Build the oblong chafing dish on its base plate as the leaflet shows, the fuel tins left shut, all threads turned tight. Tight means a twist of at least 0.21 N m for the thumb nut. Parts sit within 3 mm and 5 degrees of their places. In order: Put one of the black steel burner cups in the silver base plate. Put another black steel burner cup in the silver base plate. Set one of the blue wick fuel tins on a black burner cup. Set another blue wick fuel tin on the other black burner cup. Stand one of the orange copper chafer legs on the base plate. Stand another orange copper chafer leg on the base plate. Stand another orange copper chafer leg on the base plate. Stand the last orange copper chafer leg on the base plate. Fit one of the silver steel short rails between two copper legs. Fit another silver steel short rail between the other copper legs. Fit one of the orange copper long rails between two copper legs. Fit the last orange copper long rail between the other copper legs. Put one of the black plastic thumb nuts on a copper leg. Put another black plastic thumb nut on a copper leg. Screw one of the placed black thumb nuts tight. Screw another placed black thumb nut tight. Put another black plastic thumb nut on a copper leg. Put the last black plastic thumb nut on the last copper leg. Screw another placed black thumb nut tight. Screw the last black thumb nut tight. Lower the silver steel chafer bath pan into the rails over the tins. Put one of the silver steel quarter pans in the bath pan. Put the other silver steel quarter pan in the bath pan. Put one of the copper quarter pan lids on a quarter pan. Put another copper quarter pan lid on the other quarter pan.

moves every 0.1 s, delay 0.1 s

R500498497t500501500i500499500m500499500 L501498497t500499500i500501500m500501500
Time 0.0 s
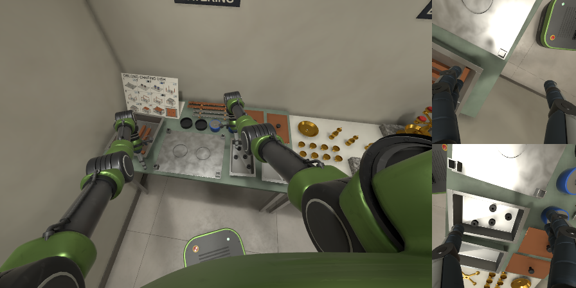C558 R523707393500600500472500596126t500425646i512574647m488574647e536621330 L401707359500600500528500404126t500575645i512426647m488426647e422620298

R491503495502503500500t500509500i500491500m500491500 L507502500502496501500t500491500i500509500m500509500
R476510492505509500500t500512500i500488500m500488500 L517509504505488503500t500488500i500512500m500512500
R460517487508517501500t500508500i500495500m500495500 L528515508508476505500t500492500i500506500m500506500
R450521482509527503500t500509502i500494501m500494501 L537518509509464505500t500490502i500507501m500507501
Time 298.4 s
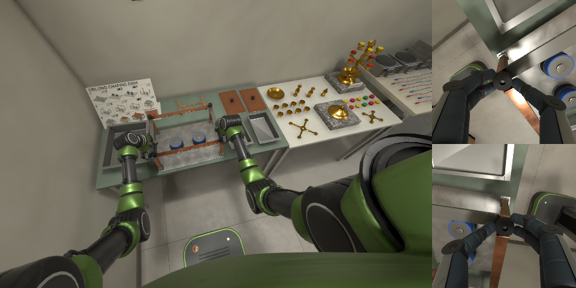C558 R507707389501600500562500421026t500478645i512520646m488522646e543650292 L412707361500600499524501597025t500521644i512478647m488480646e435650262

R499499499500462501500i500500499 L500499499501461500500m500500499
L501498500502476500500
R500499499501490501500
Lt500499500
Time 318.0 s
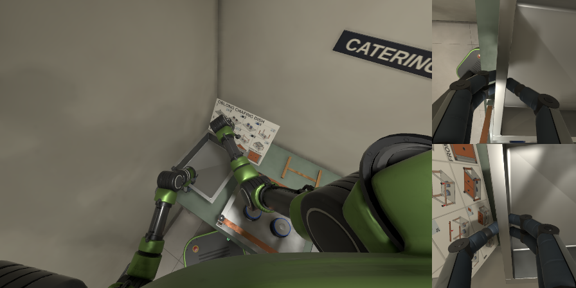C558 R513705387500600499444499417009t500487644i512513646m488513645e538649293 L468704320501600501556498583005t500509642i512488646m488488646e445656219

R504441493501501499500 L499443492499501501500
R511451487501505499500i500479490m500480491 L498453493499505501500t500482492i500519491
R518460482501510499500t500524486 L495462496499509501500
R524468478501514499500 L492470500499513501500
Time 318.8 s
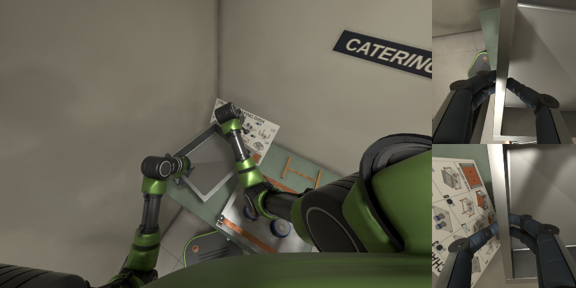C558 R524682375499600499427499432009t500487644i512513645m488513645e541652287 L465682320501600501573499568005t500510643i512488646m488488646e446656226

R528487469501518499500 L494488509499518501500
R527488468501518499500 L496490509499518501500
R527490467501518499500 L498491509499518501500
R528490466501517499500 L502491507499517501500
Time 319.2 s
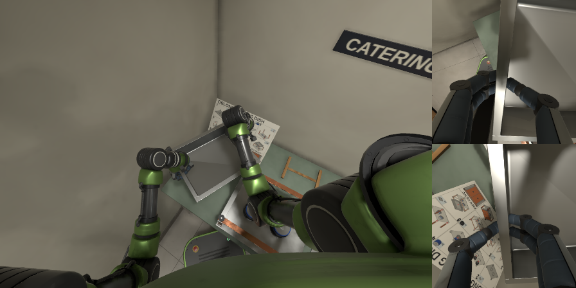C558 R534679365499600500414499450009t500487644i512513645m488513645e545654280 L464679324501600501587499550005t500510643i512488646m488488646e446656234

R527491467500516499500 L506492504499515501500t500484493i500517492m500516492
R521493475 L506493501500511501500t500485494i500516492
R513495485500506498500
hold
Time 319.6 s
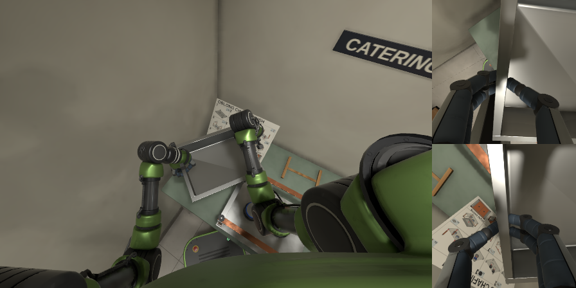C558 R540678358499600499408499460009t500487644i512513645m488513645e547655275 L465677325501600501592499540005t500511643i512488645m488488645e446656238

R502497498 Lt500485494
hold
hold
Lt500485494i500515493m500514493
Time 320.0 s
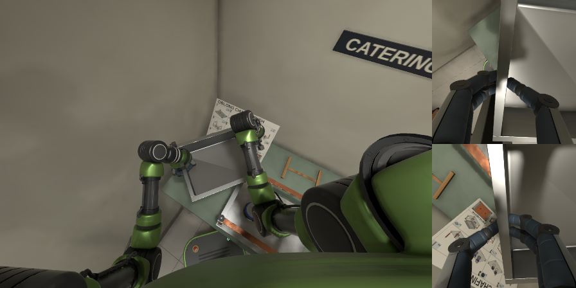C558 R540678357499600499408499460009t500487644i512513645m488513645e548655274 L466677325501600501592499539005t500511644i512489645m488489645e446656238

hold
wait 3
B500500497
B499502490
B499504479
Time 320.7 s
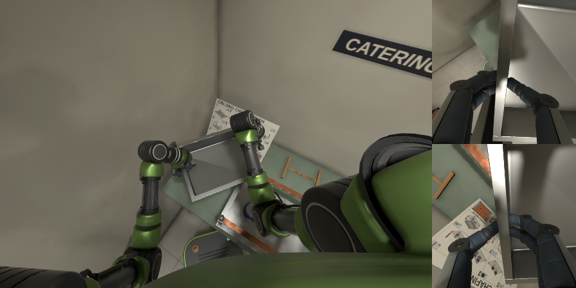C558 R540678357499600499408499460009t500487644i512513645m488513645e547655274 L466677325501600501592499539005t500511644i512489645m488489645e446656238

Lt500486494i500514493 B498505467
B498507457
B498509448
B498510440
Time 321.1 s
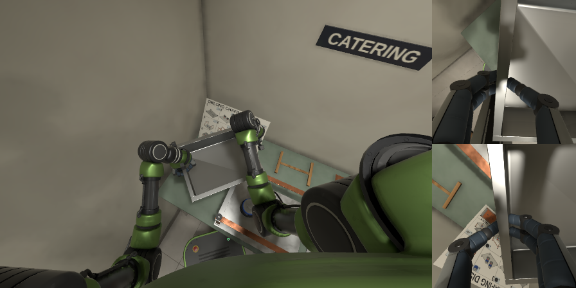C558 R540678357499600499408499460009t500487644i512513645m488513645e547655274 L465677325501600501592499539005t500511644i512489645m488489645e446656238

B497510434
B497511429
B497512425
B497513422
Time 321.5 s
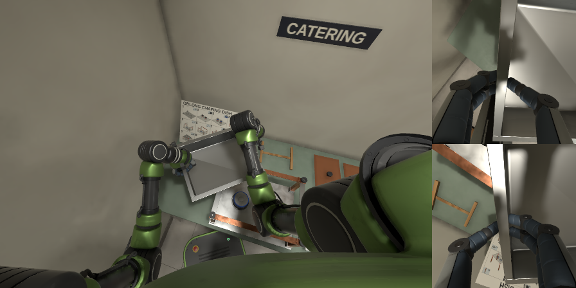C558 R540678357499600499408499460009t500487644i512513645m488513645e548655273 L466677325501600501592499539005t500511644i512489645m488489645e446656239

B497513422
B497513424
B497512427
B498511432
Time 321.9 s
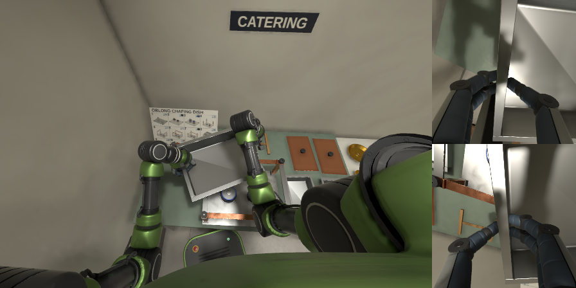C558 R540678357499600499408499460009t500487644i512513645m488513645e548655273 L466677325501600501592499539005t500511644i512489645m488489645e446656240

B498510438
B498509446
B498507455
B499505465
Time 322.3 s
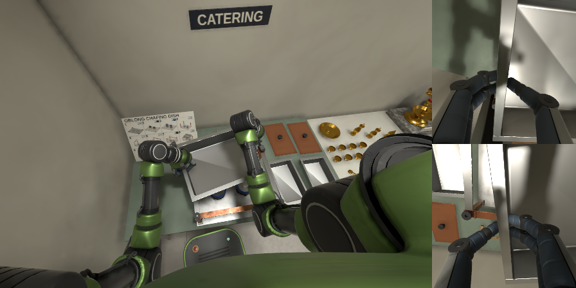C558 R540678357499600499408499460009t500487644i512513645m488513645e548655274 L466677325501600501592499539005t500511644i512489645m488489645e446656239

Lt500486495i500515492 B499504475
B499502486
hold
hold
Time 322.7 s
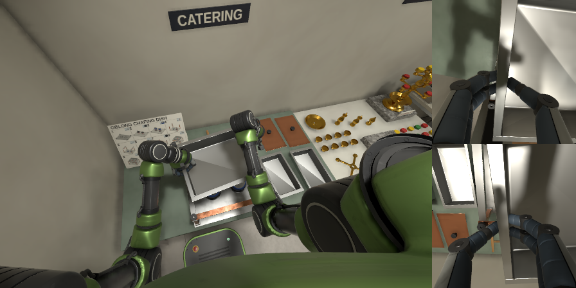C558 R540678357499600499408499460009t500487644i512513645m488513645e548655274 L466677325501600501592499539005t500511644i512489645m488489645e446656238

Lt500486494i500514493
Lm500513494
Lt500487495i500513494
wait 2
R508503491500500500500 L507503492500500500500
R516506482500501500500 L514507486500501500500
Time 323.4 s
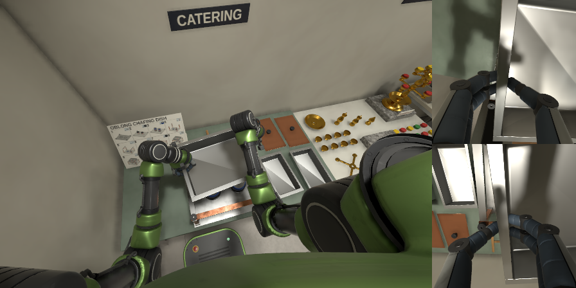C558 R540678357499600499408499460009t500487644i512513645m488513645e548655274 L466677325501600501592499539005t500512644i512489645m488489645e446656238

R524508472501504499500 L519510483501504500500
R527508465502507498500 L521510484501507500500
R527506463502509498500 L519510486501509499500
R524505466501509498500 L516509489501509499500
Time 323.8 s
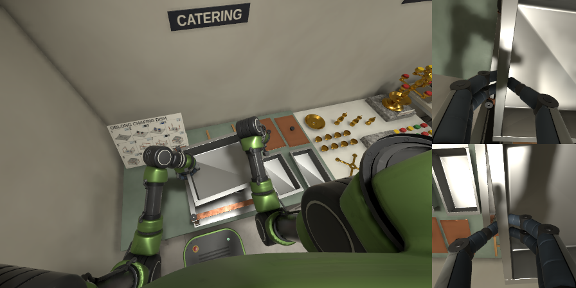C558 R547681349499600499406499465008t500487644i512513645m488513645e551656263 L472681321502600501594498535005t500511644i512489645m488489645e446656233

R516502476 L510506493
hold
Lt500488495i500512494m500512494
L500498499500501501500
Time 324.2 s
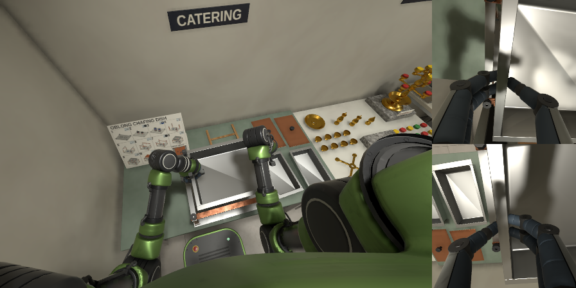C558 R553682342500600500404500471008t500487644i512513645m488512645e552657258 L475683319503600502596496529005t500511644i512489645m488489645e446656232

hold
hold
R500507498 L500506498
R500517498t500526485i500479491 L499515498
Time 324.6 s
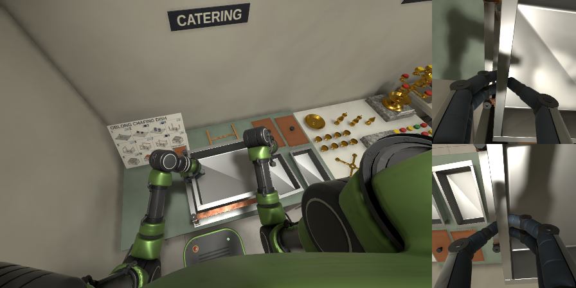C558 R553683342500600500404500471008t500487644i512513645m488512645e552656257 L475684319503600502596497528005t500511644i512489645m488489645e446656232

R499523498500500500500 L499521498
R499524499 L499522499
R499527499 L499525499
R500531499 L500530499500500501500
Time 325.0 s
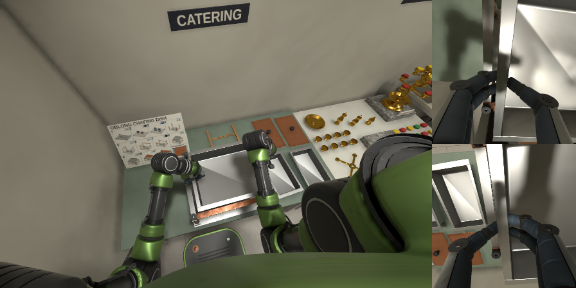C558 R553690342499600499404499471008t500487644i512512645m488512644e553656255 L475690319503600502596497528005t500511644i512489645m488489645e446657230

R500533498 L500533498
R500533498 L500533498
R500530498 L500529498
R500525498 L500525499500500501500
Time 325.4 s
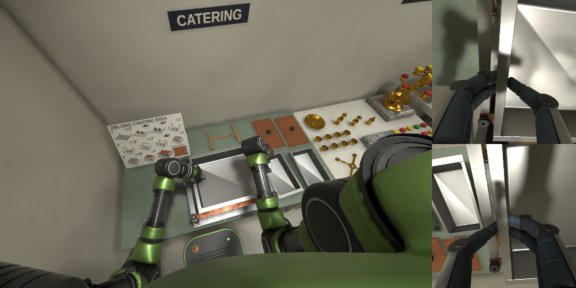C558 R553701342499600499404499471008t500487644i512512645m488512644e553656253 L475701319503600502596497528005t500511644i512489645m488489645e446657228

R500517498 L500517499
R500509499 L500510499
hold
R499500499501500498500
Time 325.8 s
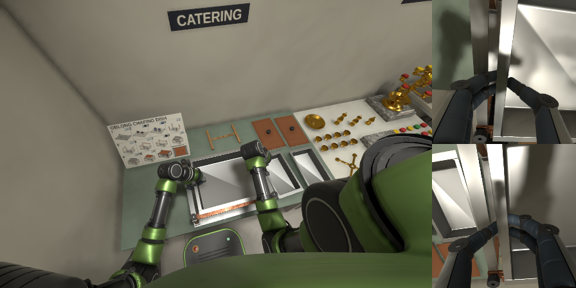C558 R553707342499600499404499471008t500487644i512512645m488512644e553656253 L475708319502600502596497528005t500511644i512489645m488489645e446657228

hold
Lt500487495i500513494
R500498498
hold
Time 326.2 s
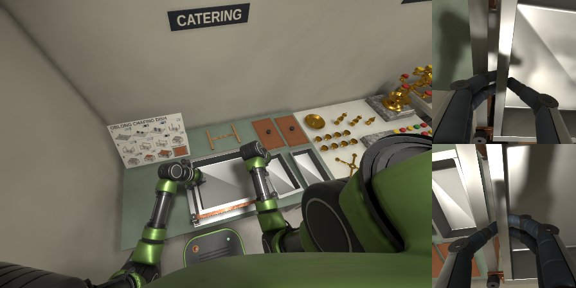C558 R553708342499600500404499471008t500487644i512512645m488512644e553656253 L475708319502600502596497528005t500511644i512489645m488489645e446657227

R500499499500500498500 L499500499
R499501499 L499502499499500501500
R499504500 L499504499
R499506499 L499506499
R500506499 L499506499
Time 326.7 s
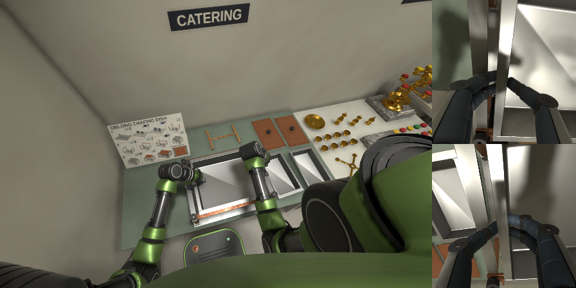C558 R552709342500600499404500471008t500487644i512512645m488512644e553656253 L475709319502600501596498528005t500511644i512489645m488489645e446657228

R500505499 L500506499
R500504499 L500504498
hold
hold
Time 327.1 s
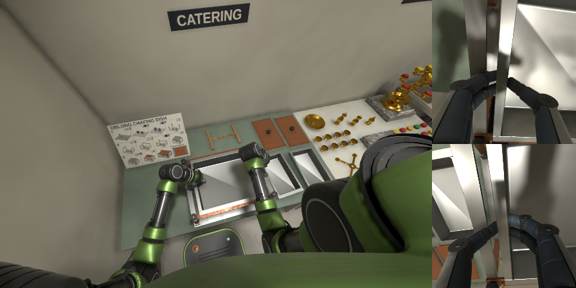C558 R552711342500600499404500471008t500487644i512512645m488512644e553656253 L475711319502600501596498528005t500511644i512489645m488489645e446657228

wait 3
R500500498500500500500t500514493i500489496m500490497 L499500499t500494498i500507497m500506498
Rt500499500i500499500m500499500 Lt500501500i500501500m500500501
R500500498500500499500t500499500i500501500m500501500 Lt500502500i500498500m500498500
Rt500498500i500503500m500503500 L500500499500500500500t500502500i500497500m500497500
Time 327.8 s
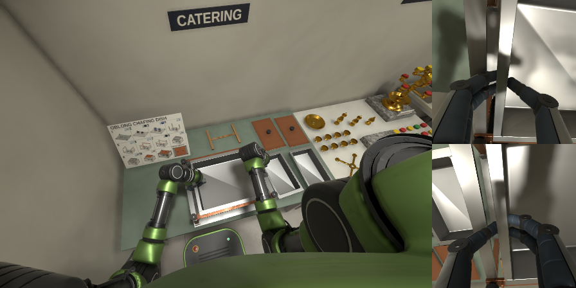C558 R552711343499600499404499471011t500485645i512513645m488513645e553656253 L475712319502600501596498528007t500513645i512488645m488489645e446657228

R500500499t500498500i500503500m500503500 Lt500503500i500496500m500495500
Lt500506500i500493501m500493501
Li500491501m500491501
Rt500497500 Lt500505501i500490502m500489502
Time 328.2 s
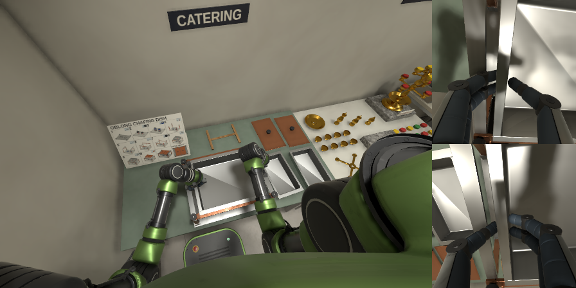C558 R552711342501600499404500471014t500485644i512516645m488516645e553656253 L475712320502600501596498528014t500517645i512486645m488486645e446657228

Li500489502m500489502
Rt500496500 Li500489502m500488502
R500491499t500496501 L497493498i500489503m500488503
R500477499 L497479498i500489503m500488503
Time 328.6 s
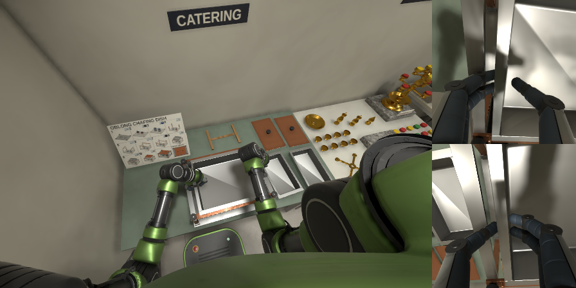C558 R552711342501600499404500471014t500485643i512516645m488516645e553656253 L475711320502600501596498528022t500521646i512482645m488482645e445657229

R500472499t500496501 L497474498
R499478499i500501500 L498479498i500496501
Rt500499501i500502501m500502501 Li500505499m500505499
Rt500499501i500503501m500503501 Li500507499m500508499
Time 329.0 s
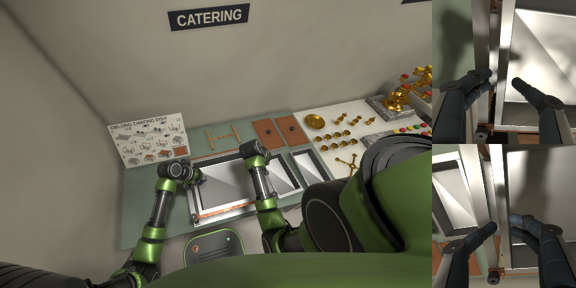C558 R553704343501600499404500471019t500480645i512516645m488516645e554656254 L475705319502600501596498528032t500521646i512473648m488472648e446657229

hold
Rm500502501
R500497499t500496500i500505501m500506501 L500497499t500505500i500497500m500498500
R500485499t500487500i500514500m500514500 L500485499t500513500i500488500m500488500
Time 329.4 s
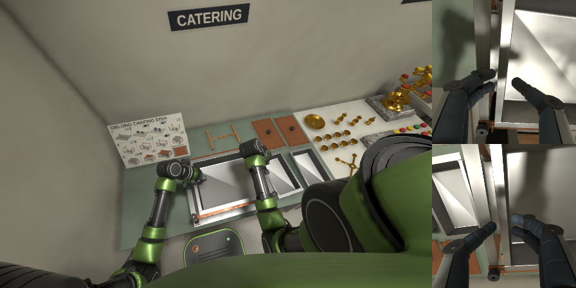C558 R552704343501600499404500471023t500479645i512519646m488519646e553656254 L475704319502600501596498528025t500521646i512479647m488479647e446657229

R500473499t500479500i500521500m500521500 L500473499t500521500i500480500m500480500
R500474499t500474500i500526500m500526500 L500475499t500525499i500475499m500474499
Ri500520500m500520500 Li500481499
L500494499
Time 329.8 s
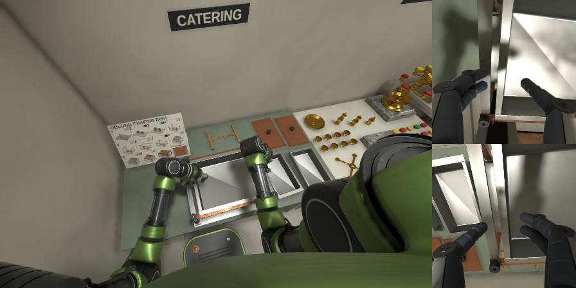C558 R552697343501600499404500471074t500453646i512545647m488545647e553656255 L475697320502600501596498528074t500547645i512455647m488455647e446657229

Lt500505500m500495500
Rt500498500 Li500498500
hold
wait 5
B500498500
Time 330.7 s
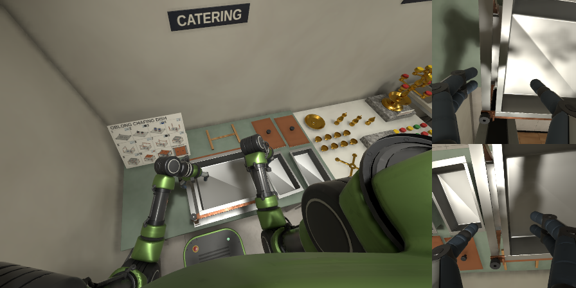C558 R552696343501600499404500471083t500449646i512549647m488549647e553656255 L475697320502600501596498528084t500552645i512450647m488450647e446657230

B500492500
B500483500
B500475500
B501467501
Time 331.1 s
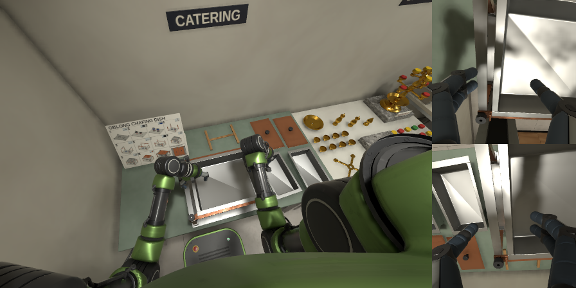C558 R554696343501600499404501471083t500449646i512549647m488549647e555656255 L476697320503600501596497528084t500552645i512450647m488450647e448657230

B501459501
B501452500
B501447500
B501443501
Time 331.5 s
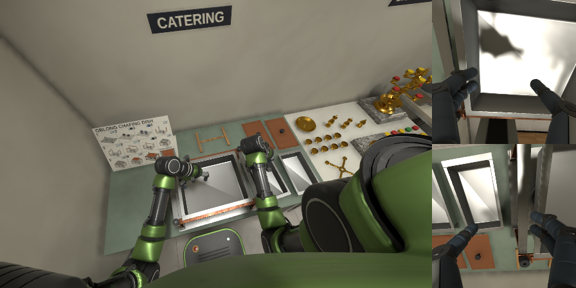C558 R553696343501600499404501471083t500449646i512549647m488549647e550656254 L475697320502600501596498528084t500552645i512450647m488450647e443657229

B500440501
B500438501
B501437501
B501437501
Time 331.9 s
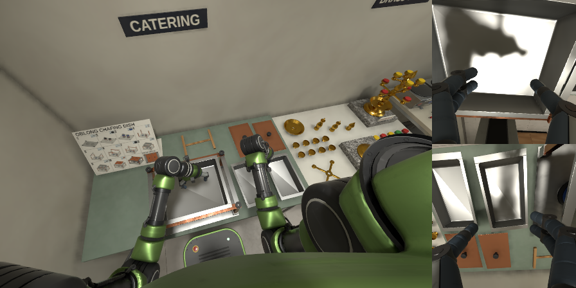C558 R552696343501600499404500471083t500449646i512549647m488549647e550656254 L475697320502600501596498528084t500552645i512450647m488450647e443657229

B501439500
B501442500
B501446501
B501450501
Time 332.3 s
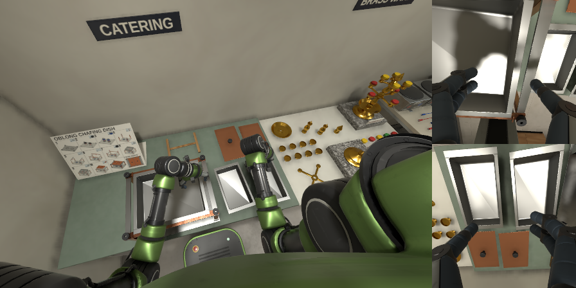C558 R552697342500600499404500471083t500449646i512549647m488549647e552656254 L474697319502600501596498528084t500552645i512450647m488450647e445657229

B501456501
B500464500
L498499498 B500472500
B500479500
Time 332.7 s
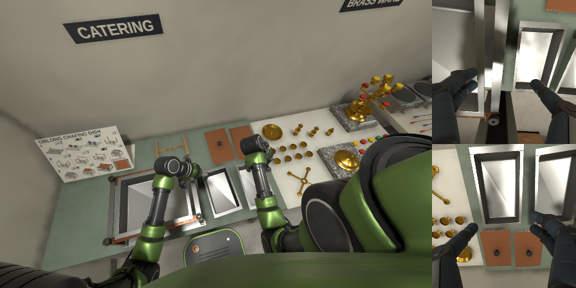C558 R551697342500600499404500471083t500449646i512549647m488549647e551656254 L474697319502600501596498528084t500552645i512450647m488450647e444657229

B501487500
hold
hold
hold
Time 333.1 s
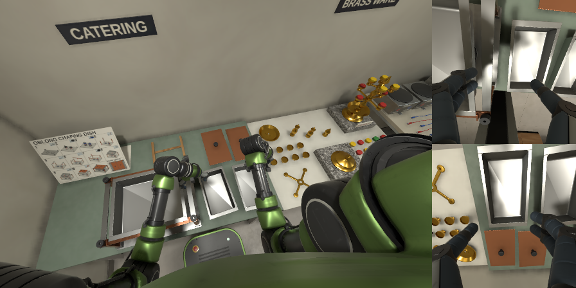C558 R552696342501600499404500471083t500449646i512549647m488549647e552656255 L474697319502600501596498528084t500552645i512450647m488450647e445657229

hold
hold
hold
hold
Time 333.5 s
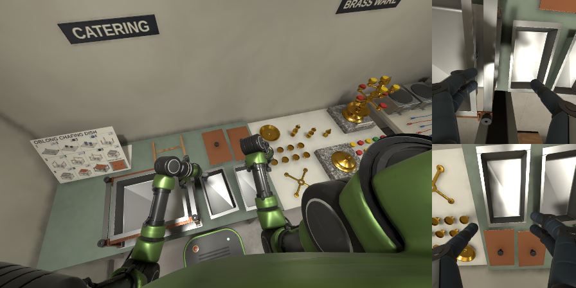C558 R552696343501600499404500471083t500449646i512549647m488549647e553656255 L475697319502600501596498528084t500552645i512450647m488450647e446657230

hold
hold
hold
R500507497504509506500 L507503500
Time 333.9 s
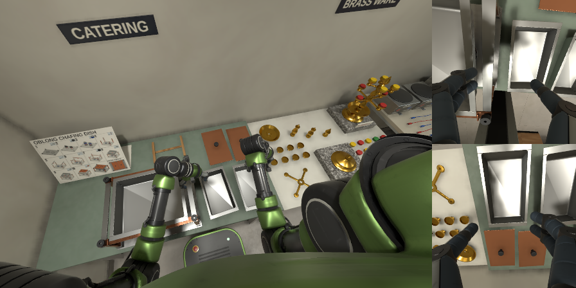C558 R552696343501600499404500471083t500449646i512549647m488549647e553656255 L475697319502600501596498528084t500552645i512450647m488450647e446657230

R501514495507520512500 L516507502500500501500
R502520493510533518500 L522511503500500503500
R502521492511542521500 L523512503
R502521492511548522500 L522512503500500504500
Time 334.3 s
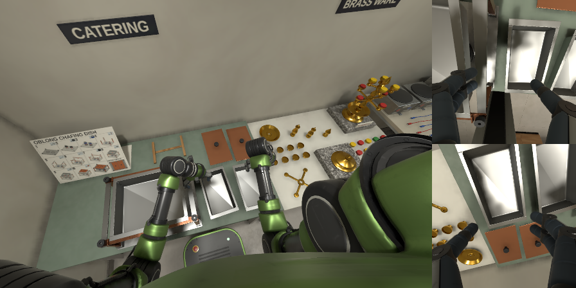C558 R552702341485598510401485500083t500449646i512549647m488549647e553656251 L480700321500600501596500528084t500552645i512450647m488450647e446657232

R501520492509551520500 L520513503501500504500
R500520493507553518500 L519514503501500504500
R499520493505554516500 L519516502501500503500
R499520494503555515500 L518518502500499503500
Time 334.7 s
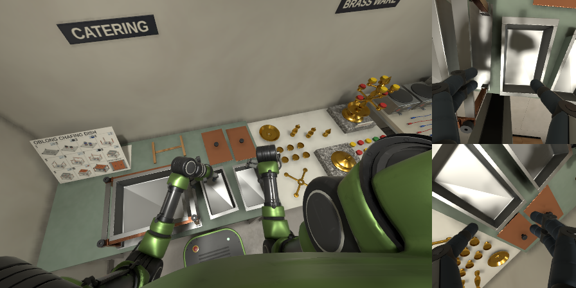C558 R552709340477591533427461556083t500449646i512549647m488549647e552655245 L488705322495600501596505528084t500552645i512450647m488450647e447656234

R500521494501556513500 L518519502
R499521494499556512500 L517522501
R499522494498556511500 L516524501500499501500
R499521494497556511500 L515525500500499500500
